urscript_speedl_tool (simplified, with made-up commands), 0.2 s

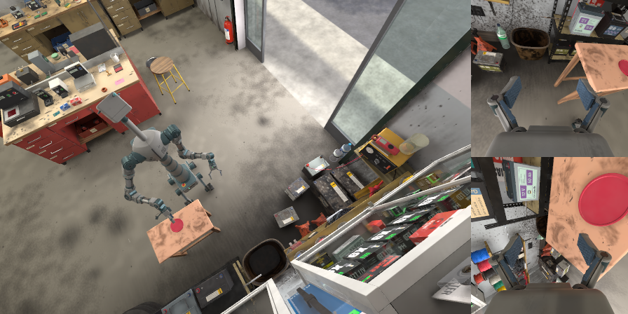R -740 1878 220, 45 66 -60, -47 75 47, 96. L -354 1872 622, 25 50 -83, -91 -17 -37, 96. Base. Camera 2791, -8 91 41, 100 9 0

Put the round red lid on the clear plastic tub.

right: speedl(in_tool([0.090, 0.245, 0.023, -0.89, 0.08, 0.40]), a=5)
right: rq_move(0)
left: speedl(in_tool([0.000, 0.000, 0.000, 0.00, 0.00, 0.00]), a=5)
left: rq_move(0)
set_base([0.000, 0.000, 0.00])
